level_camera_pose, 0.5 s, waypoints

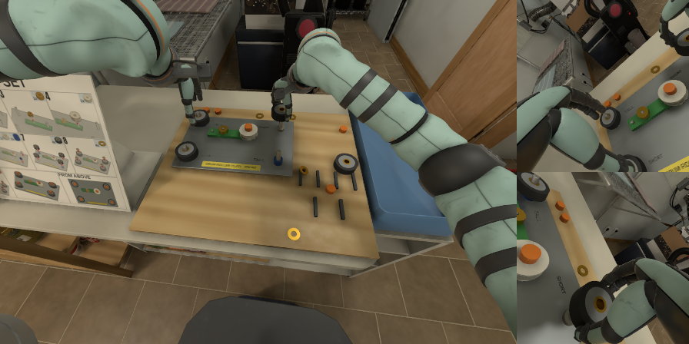R 54 351 451, 0 100 0, -39 0 92, 52, tips 13 6 104, 18 70 105, 3 70 105. L -144 262 354, 0 100 0, 5 0 -100, 69, tips 13 2 105, 18 -80 106, 3 -80 106. Base. Head 7 42. Camera 445, -2 82 57, 100 3 0
R514588363500600500461500592052t500500500i500500500m500500500 L464566338500600500505500400069t500500500i500500500m500500500 B500500500 E500500

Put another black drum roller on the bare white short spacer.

R514591363499600499461501592037t502511500i500493500m500497500 L464565338500600500505500400069t500499500m500501500
